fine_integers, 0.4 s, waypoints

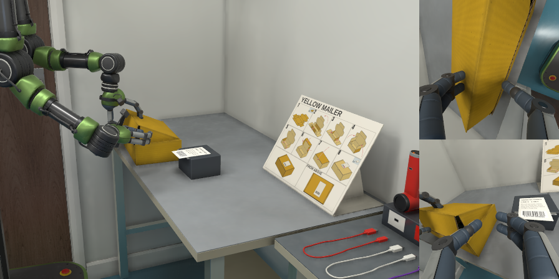R 455 -172 937, 82 51 -25, 48 -86 -16, 24, tips 0 -21 145, 12 20 147, -12 20 146. L 437 40 921, 49 9 -87, -85 -16 -50, 62, tips 0 31 145, 12 -48 146, -12 -49 146. Base. Camera 195 -1721 1429, 29 90 -31, 95 -30 0
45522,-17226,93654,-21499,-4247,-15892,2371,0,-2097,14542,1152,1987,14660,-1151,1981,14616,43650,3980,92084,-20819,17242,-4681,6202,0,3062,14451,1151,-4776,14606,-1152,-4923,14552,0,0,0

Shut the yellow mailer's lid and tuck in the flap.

45293,-17093,93805,-21505,-4264,-15908,2367,0,-2124,14538,1151,1941,14641,-1152,1969,14611,42844,13793,91957,-21012,17293,-4441,3839,0,3036,14447,1152,-2944,14591,-1152,-3137,14581,-44,5,5
